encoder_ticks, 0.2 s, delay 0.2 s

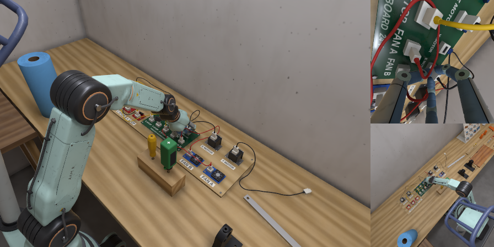R joints -7 13 107 -22 18 26, 565 51 908, 53 -3 -85, 85 -1 53, 12, tips 0 -9 144, 15 6 146, -16 6 146. Torso joints 153. Base. Camera -23 -457 1679, 55 48 -69, 69 -72 4
1963,2201,3264,1803,2255,2347,12,0,-9,144,15,6,146,-16,6,146,153,0,0,2048

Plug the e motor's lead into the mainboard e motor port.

1970,2221,3192,1919,2365,2230,28,0,-21,146,19,11,146,-20,12,147,153,0,0,2048
